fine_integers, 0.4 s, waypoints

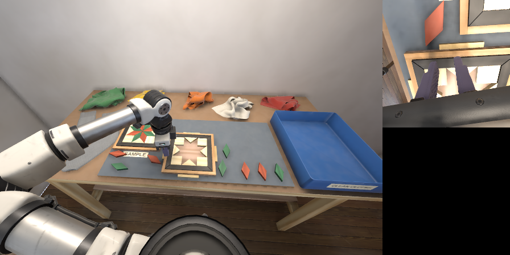R 602 121 65, 0 0 -100, 99 16 0, 26. Base. Camera 251 4 545, 71 4 -71, 5 -100 0
60160,12066,6539,-20372,-23908,-73,2564,0,0,0

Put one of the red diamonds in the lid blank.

58650,17019,5954,-23313,-21083,-78,3764,4,-19,1
